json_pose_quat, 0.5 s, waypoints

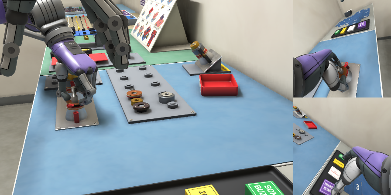R 450 -316 210, 0 0 -100, 100 0 0, 96, tips 15 -12 123, 21 106 124, 4 106 125, -13 107 122. L 457 34 27, -8 -6 -99, -64 77 0, 19, tips 17 -22 107, 17 -69 108, 6 -44 67, -10 -42 60. Base. Camera 457 -708 302, 20 92 -34, 97 -22 -4
{"right": {"position": [0.450, -0.316, 0.210], "rotation": [0.000, -0.707, -0.707, 0.000], "gripper": 0.096, "thumb": [0.015, -0.012, 0.123], "index": [0.021, 0.106, 0.124], "middle": [0.004, 0.106, 0.125], "ring": [-0.013, 0.107, 0.122]}, "left": {"position": [0.457, 0.034, 0.027], "rotation": [0.047, 0.342, -0.938, 0.017], "gripper": 0.019, "thumb": [0.017, -0.022, 0.107], "index": [0.017, -0.069, 0.108], "middle": [0.006, -0.044, 0.067], "ring": [-0.010, -0.042, 0.060]}, "base": [0.000, 0.000, 0.000]}

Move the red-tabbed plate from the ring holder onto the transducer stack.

{"left": {"position": [0.457, 0.034, 0.024], "gripper": 0.018, "middle": [0.006, -0.044, 0.068], "ring": [-0.010, -0.042, 0.059]}}
